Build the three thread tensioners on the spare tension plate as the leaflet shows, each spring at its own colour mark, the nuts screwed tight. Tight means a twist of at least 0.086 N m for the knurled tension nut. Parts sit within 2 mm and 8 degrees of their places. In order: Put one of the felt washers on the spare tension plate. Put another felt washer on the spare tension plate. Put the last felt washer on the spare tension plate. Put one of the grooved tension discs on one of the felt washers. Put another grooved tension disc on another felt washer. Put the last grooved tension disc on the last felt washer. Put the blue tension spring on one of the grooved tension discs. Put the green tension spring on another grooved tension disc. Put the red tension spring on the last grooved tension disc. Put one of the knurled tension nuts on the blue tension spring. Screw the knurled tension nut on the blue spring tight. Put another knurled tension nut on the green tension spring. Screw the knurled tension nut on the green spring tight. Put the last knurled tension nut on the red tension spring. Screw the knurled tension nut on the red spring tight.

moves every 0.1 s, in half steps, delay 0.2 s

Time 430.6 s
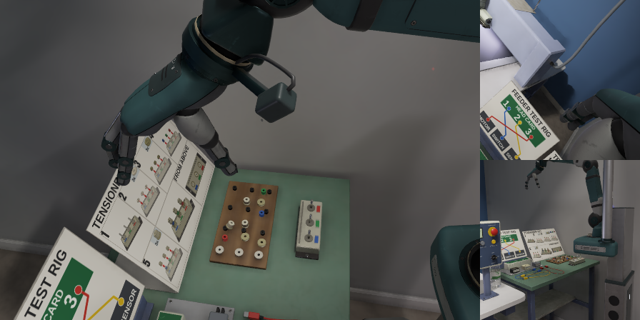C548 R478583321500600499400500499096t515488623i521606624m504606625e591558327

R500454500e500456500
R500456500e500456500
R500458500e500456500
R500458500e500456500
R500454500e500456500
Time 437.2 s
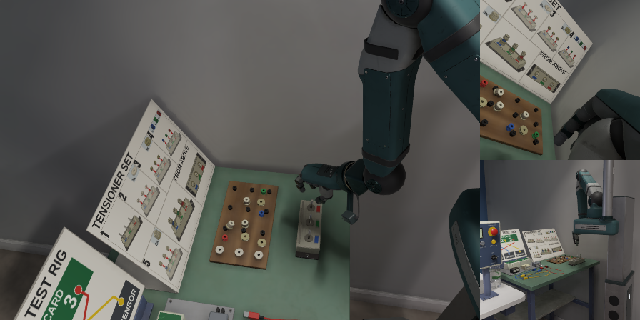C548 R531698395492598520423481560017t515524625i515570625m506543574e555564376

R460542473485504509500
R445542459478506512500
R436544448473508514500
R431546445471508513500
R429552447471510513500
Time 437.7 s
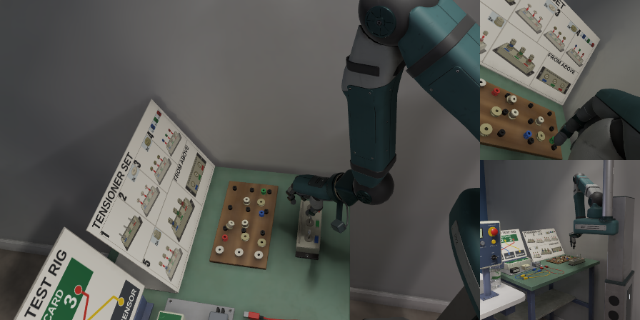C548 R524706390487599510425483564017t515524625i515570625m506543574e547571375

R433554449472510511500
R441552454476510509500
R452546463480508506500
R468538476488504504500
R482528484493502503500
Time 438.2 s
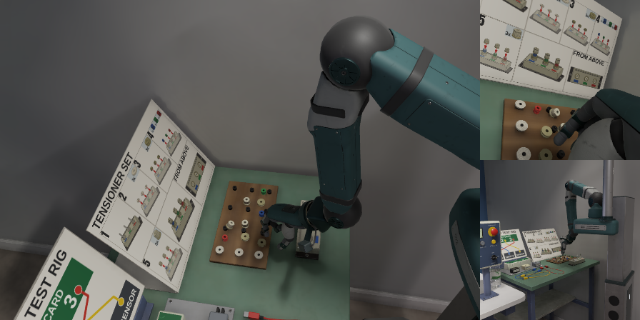C548 R507719376477596487432494573017t515524625i515570625m506543574e535583367

R491514492
hold
R500500500500500500500
hold
R499500502
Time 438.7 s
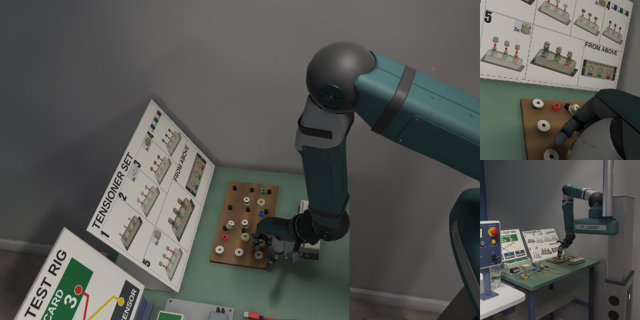C548 R502725372475595482434497575017t515524625i515570625m506543574e531589365

R493504512500502500500
R487512525500504500500
R486524527500504500500
R488532523500504500500
R493534515
R499530506
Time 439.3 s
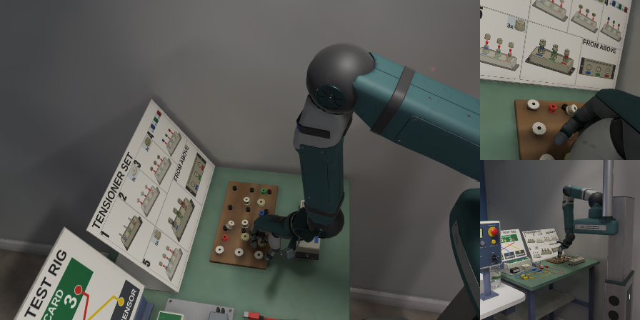C548 R499728375474595482436497577017t515524625i515570625m506543574e531592367

R501522503
R502516501
hold
hold
hold
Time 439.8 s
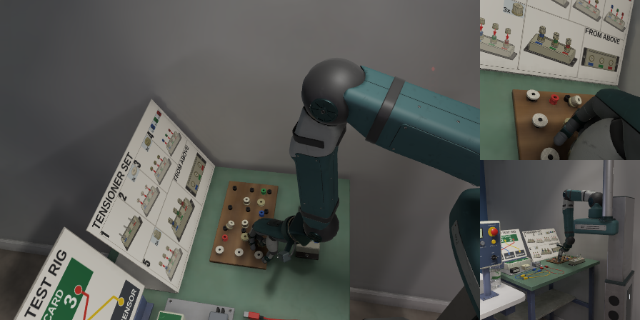C548 R498735377474595482437497577017t515524625i515570625m506543574e530599368

Rt500507499i500496500
R500502500
Rt500506500i500496500
Rt500503500i500496500
Rt500503500i500496500
Rt500504500i500495500
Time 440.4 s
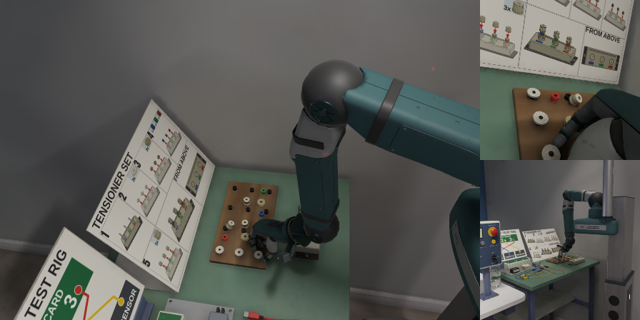C548 R499735377474595482437497577010t515530624i515567625m506543574e530599368

Rt500502500i500499500
Rt501506498i501495498m500500499
Rt501509497i502491497m500500497
Rt501510497
Rt500506498i501495499m500500497
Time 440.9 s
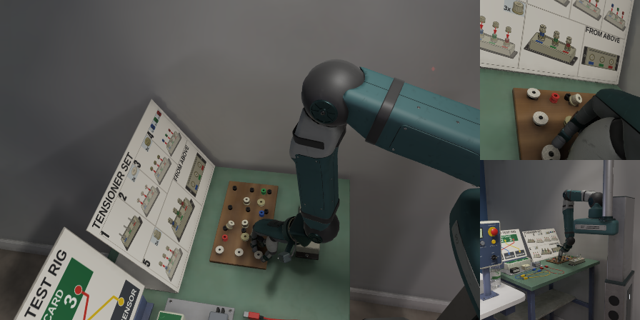C548 R499735377474595482437497577007t515531625i515564625m506543574e530599368

Rt500503499i500497499m500500497
R499500502m500500497
Rm500500497
hold
R500492500
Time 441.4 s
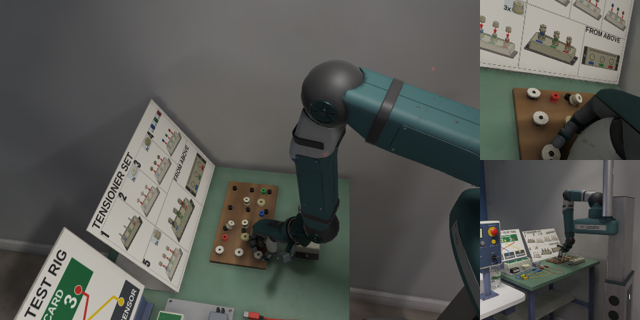C548 R499735377474595482437497577007t515531624i516563625m507544569e530599368

R502478501
R508464503500502500500
R518450504500504500500
R535442508500506500500
R554440512500510500500t500505499
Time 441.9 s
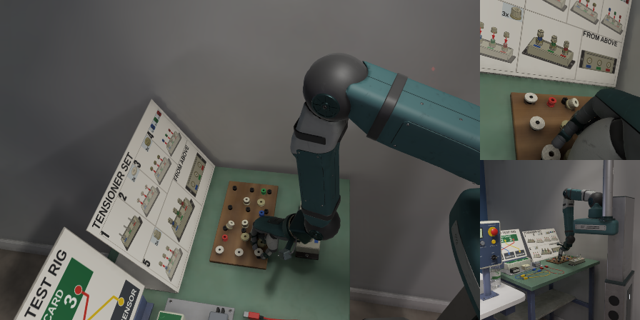C548 R499731378474595482437497578007t515531624i516563625m507544567e531595368

R570446515500514500500t500506498i500496499
R582456520500516500500t500507498i500495499m500501498
R584472519498518499500t500507498i501493498
R583486521498520499500t500508498i501492498m500500497
R574500518500518500500t501509498i502491498m500500498
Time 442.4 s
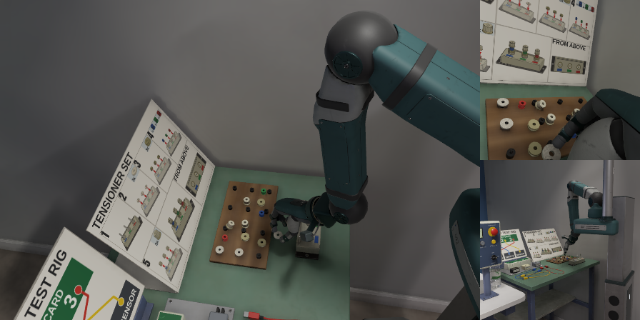C548 R514717381472595485445497584007t515532624i515564625m507544566e539582373

R559514515500514500500
R540522511501510498500m500501499
R522522507t500505498i500494498
R510514504500502500500t500502499i500497499m500500501
Rm500499502
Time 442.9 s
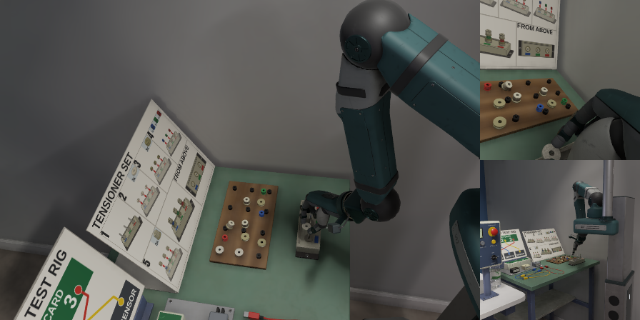C548 R530718385470595489457497590006t515533624i516563625m507545563e545584382

R500502500t500504499m500499503
hold
hold
R501504498
R503508495
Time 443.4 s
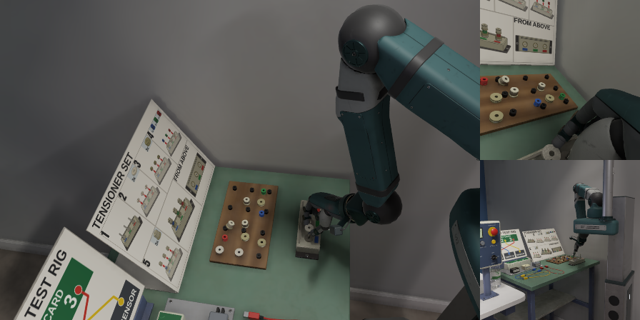C548 R531720386470595489458497591007t515532624i516564625m507544566e545587383

R502510497
R501510498
R500510500
R500512500
R500516500
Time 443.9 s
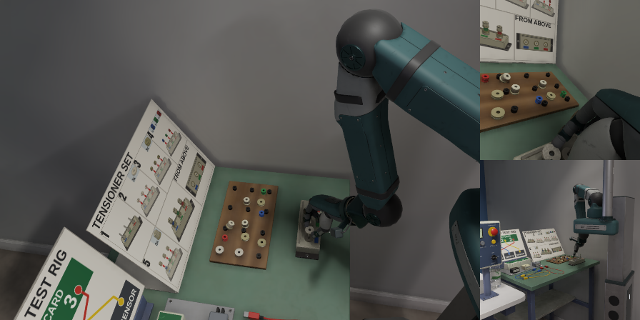C548 R532722385470595489458497591007t515532624i516564625m507544566e544589383

R500522500
R500526500
R500524500
R500518500
R500510500
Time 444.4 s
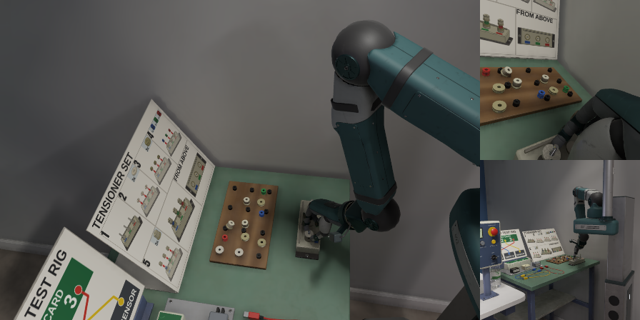C548 R532726385470595489458497591007t515532624i516564625m507544566e543594384

hold
hold
hold
Rt500502500i500498500
Rt500501500i500499500
Rt500498500i500502500
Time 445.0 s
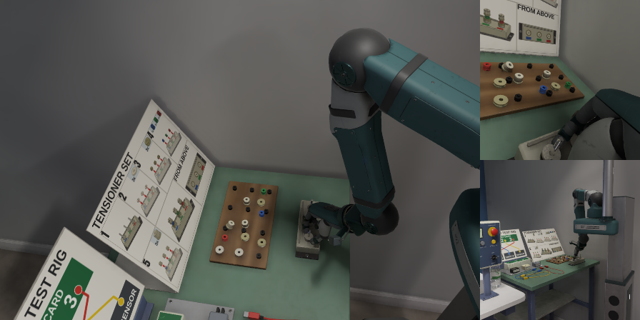C548 R532729385470595489458497591007t515532624i516564625m507544566e543597385

Rt500496500i500504500
Ri500503500
Rt500497500m500500502
Rt500497500m500499505
Rm500500502
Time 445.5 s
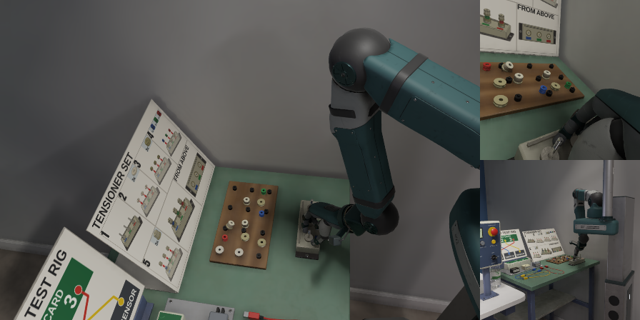C548 R532729385470595489458497591013t515528624i516568625m507544566e543597385

Rm500500502
Rm500500502
R500494500
R500486500
R500474500m500500502
R500464500
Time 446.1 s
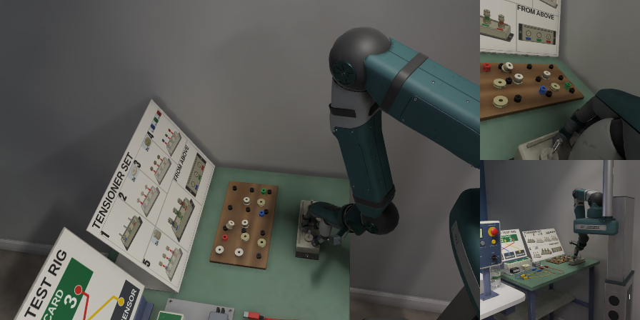C548 R532728385470595489458497591015t515526624i516568625m507543571e543596385

R489458498500496500500t500498500i499502500m499500502
R471458494500492500500
R446466488500488500500i500501500
R423480483500482500500
R408494478499480502500m500500501
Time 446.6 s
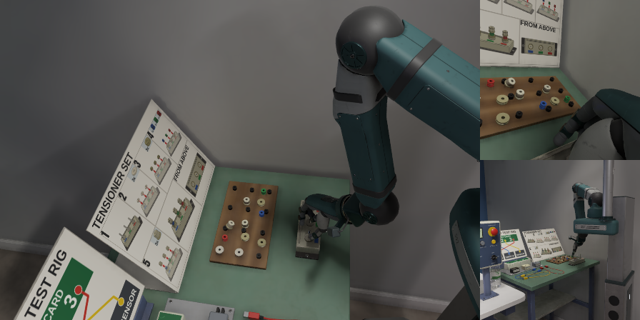C548 R528719384471595488455497589017t515524624i515570626m506543574e544586381

R403504475499480502500
R403512475499482502500
R404520476499482502500
R413524477499486502500
R427524481499488502500
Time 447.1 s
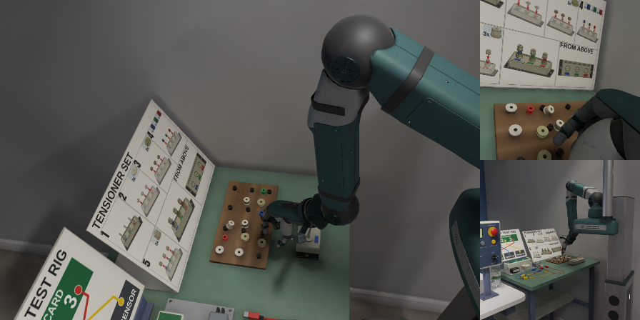C548 R504719378472595483440497580017t515524624i515570626m506543574e536582369

R446522485500492500500
R464522490500494500500
R481516493
hold
hold
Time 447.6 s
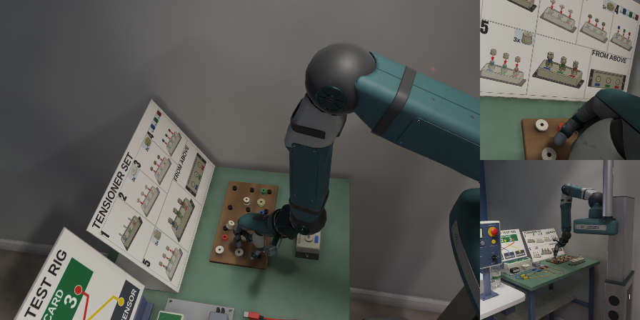C548 R490725374474594480434498575017t515524624i515570626m506543574e530589363

hold
R492504514500502500500
R484512525500504500500
R483524527
R489532521500502500500
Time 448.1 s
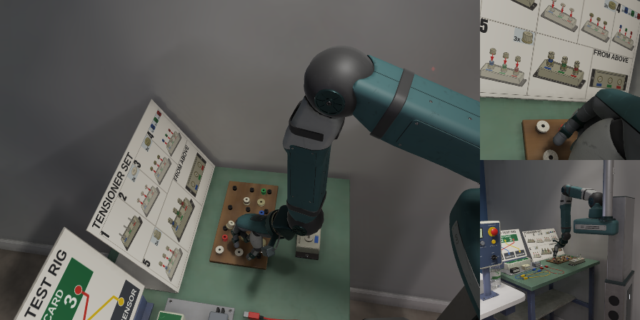C548 R488726376474594480434497575017t515524624i515570626m506543574e530590363

R493532515
R499530506
R499524502
R499516502
hold
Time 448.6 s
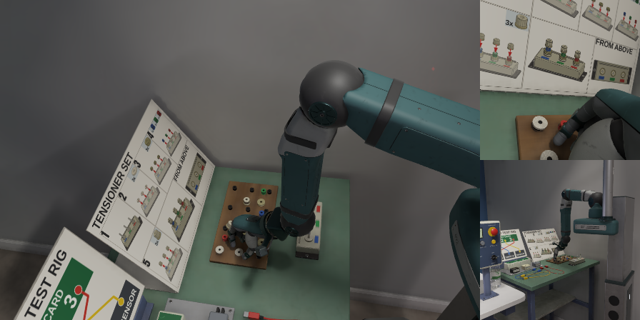C548 R486734379474594481436498576017t515524624i515570626m506543574e529598366

R502502501
Rt501504501i500495500
hold
R500500500t500504500i500494500
R500502500t500506500i500494500
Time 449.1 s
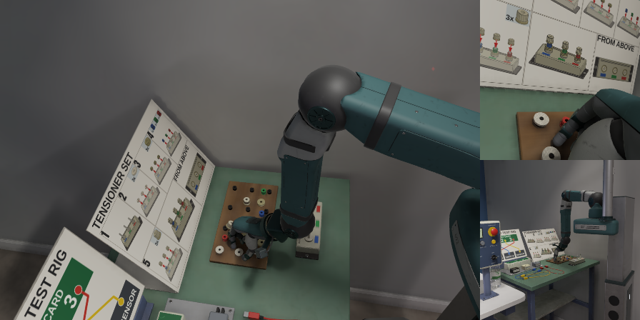C548 R486735380473594481436497576015t515525625i516567626m506543574e529600366

Ri500494500
Rt499505500i500494500
Rt500503499i501496499m500500499
Rt500508497i501493497m500500498
Rt501512496i502489496m500500497
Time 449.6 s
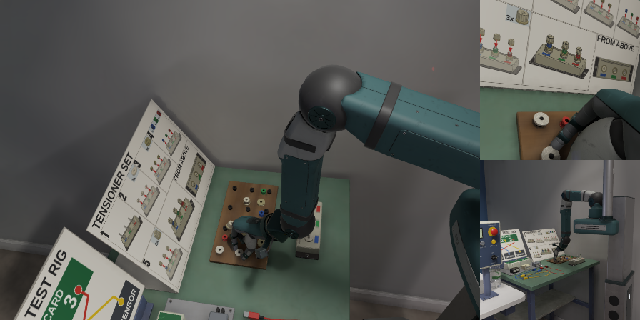C548 R486735380473594481436497576008t515529625i515561626m506543574e529600366

Ri501490497m500500497
Rt500507498i501494498m500500497
Rt499504499i500496499m500500497
Rt500504499m500500497
Rm500500497
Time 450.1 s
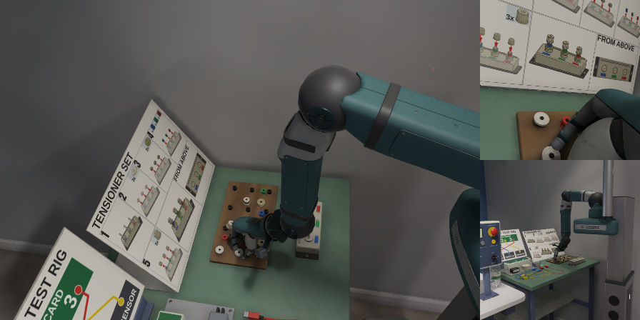C548 R486735380473594481436497576007t516530624i516561626m506544570e529600366

hold
R500498500
R502484501500500500500
R508470503500502500500
R521454508500504500500
R535446512500506500500
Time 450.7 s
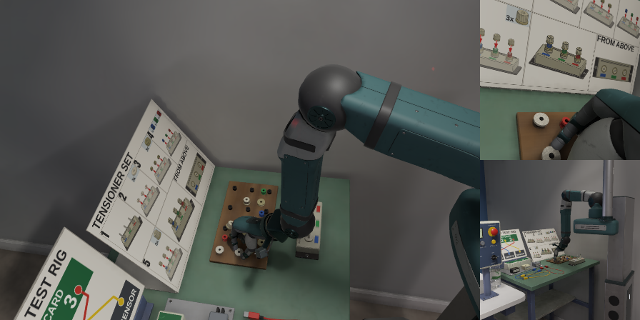C548 R486734380473594481436497576008t516530624i515561626m506544567e529599366

R556444520500510500500i501494498
R574448525500514500500t500506499i501493498m500501499
R587456530500518500500t500507498m500501498
R592466534500520500500t500509498i501492498m500501497
R595476533500522500500t500510497i501491497
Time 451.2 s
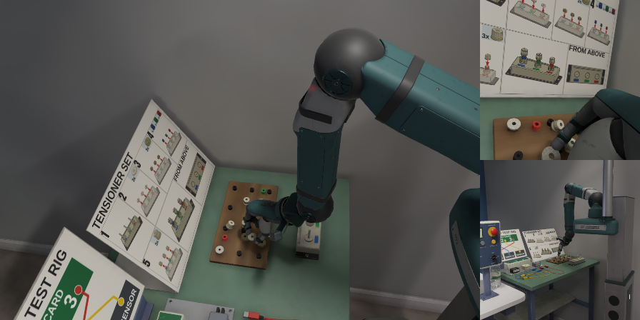C548 R497721384472594483441497581008t516529624i515561625m506544567e535585369

R597484534500522500500t500511497i501490496m500500498
R595494533498524499500
R589502532498522499500i502490497
R573512526501518498500
R557518521501514498500
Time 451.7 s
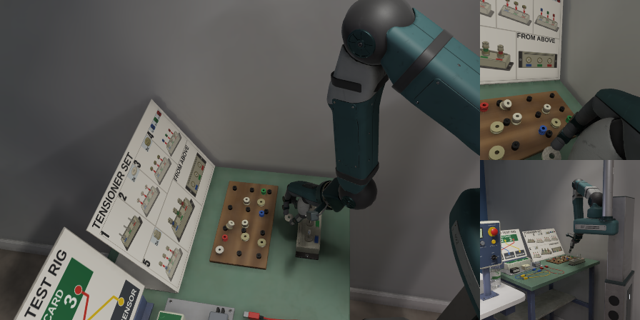C548 R521715392468594488458497591007t515530624i516560625m506545563e546580380

R535520515500510500500t501507498i501493498
R518518509500506500500t501504499i500496499m500500501
R508512505m500500502
R503504502
Rm500499502
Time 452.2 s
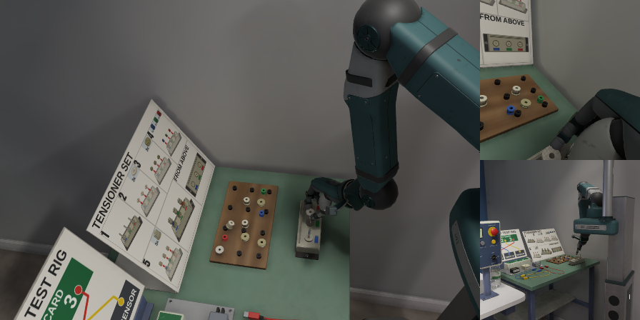C548 R533719397468594492469497595008t515530624i516561625m506545563e551585388

hold
hold
R501504498
R501508498
R501508498
R500508500
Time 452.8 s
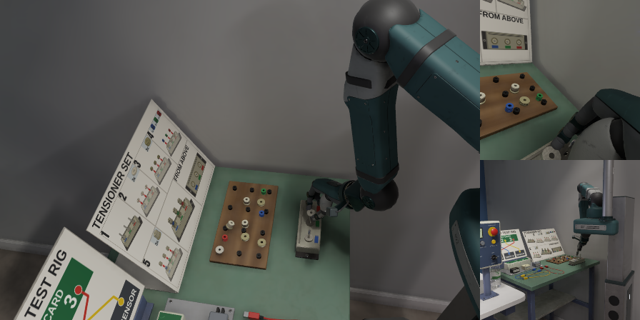C548 R534720397468594492469497595008t515530624i516561625m506544566e551586388

R500510500
R500514500
R500518500
R500522500
R500524500
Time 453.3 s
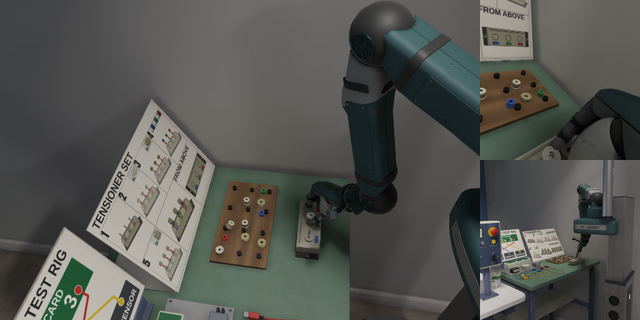C548 R534723397468594492469497595008t515530624i516561625m506544566e550589389

R500526500
R500518500
R500510500
R500504500
hold
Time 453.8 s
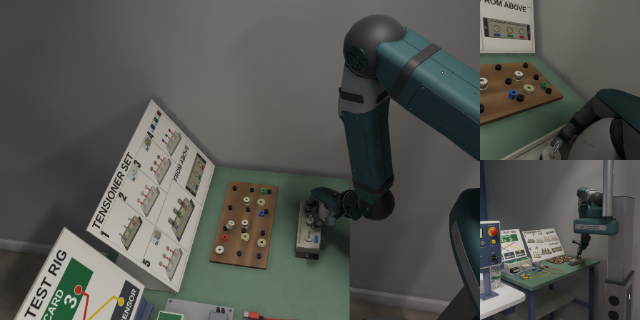C548 R534729397468594492469497595008t515530624i516561625m506544566e549595390

hold
hold
Rt500502500i500498500
Rt499500500i500499500
Rt500498500i500502500
Rt500495500i500504500
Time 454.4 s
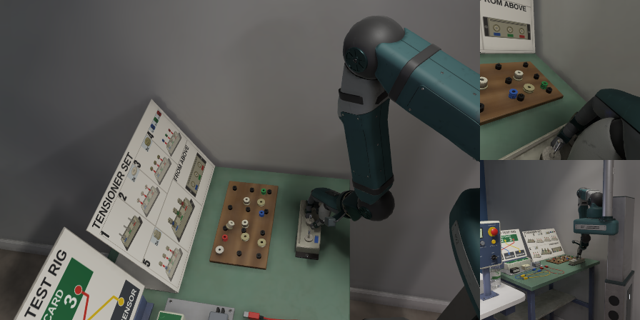C548 R534729397468594492469497595008t515530624i515562626m506544566e549595391

Rt500494500i500507500m500500502
Rt500494500m500501503
Ri500503499m500501504
Rt500497500m500501504
Rm500500502
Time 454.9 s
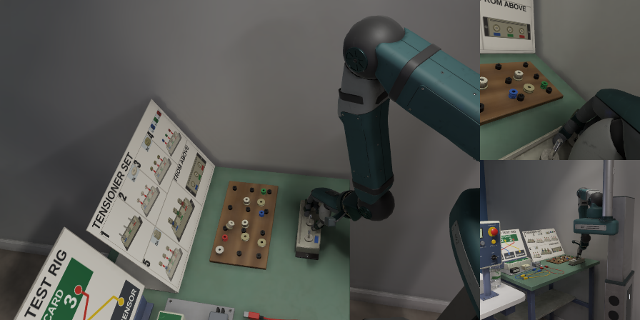C548 R534729397468594492469497595018t515523624i515569626m506544568e549595391

R500498500m500500502
R500494500m500500502
R500486500t500502500m500500502
R499474502t500503500m500500502
R500464500
R489460495500496500500t500503500i500498500m500499501
